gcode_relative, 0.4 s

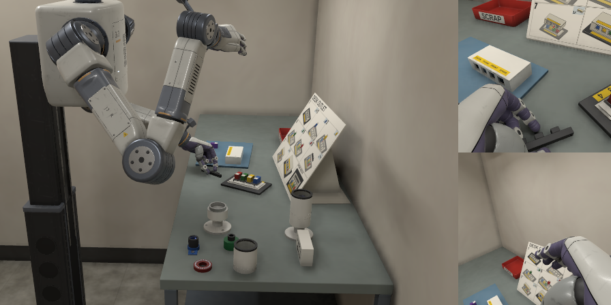R 405 -67 493, -20 75 -63, 84 46 28, 96, tips 15 -12 123, 21 106 124, 4 106 125, -13 107 122, -28 104 102. L 378 260 17, 38 -37 -85, -66 -75 3, 12, tips 16 -27 124, 16 -65 125, 7 -44 68, -10 -42 60, -22 -40 54. Base. Camera 447 -1429 700, 0 94 -34, 100 1 2

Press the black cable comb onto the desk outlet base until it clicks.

T2 G91 G1 X38.8 Y8.2 Z30.5 A4.7 B4.3 C-15.3 S58.4
T2 M100 (thumb) -0.5 35.6 -0.5
T2 M100 (index) -0.5 -34.5 0.7
T2 M100 (middle) -0.5 0.5 3.6
T2 M100 (ring) 0.0 1.6 3.1
T2 M100 (little) -0.2 0.0 2.0
